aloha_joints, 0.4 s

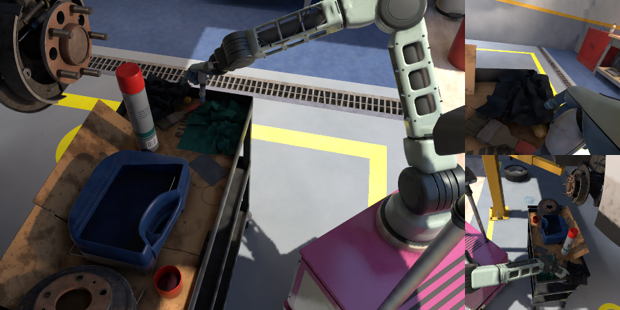R joints 19 43 69 100 -75 30 86, 883 313 870, -7 46 -88, 99 15 0, 61, tips 13 -10 103, 13 89 104, 5 37 63, -8 34 56, -18 32 51. Camera 20 681 1705, 54 -32 -78, -52 -85 -1
[0.328, 0.749, 1.209, 1.738, -1.308, 0.522, 1.492, 0.76, 0.013, -0.010, 0.103, 0.013, 0.089, 0.104, 0.005, 0.037, 0.063, -0.008, 0.034, 0.056, -0.018, 0.032, 0.051]

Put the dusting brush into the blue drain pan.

[0.274, 0.754, 1.152, 1.742, -1.366, 0.496, 1.569, 0.38, 0.013, 0.010, 0.104, 0.012, 0.067, 0.105, 0.005, 0.037, 0.062, -0.008, 0.034, 0.056, -0.017, 0.032, 0.050]
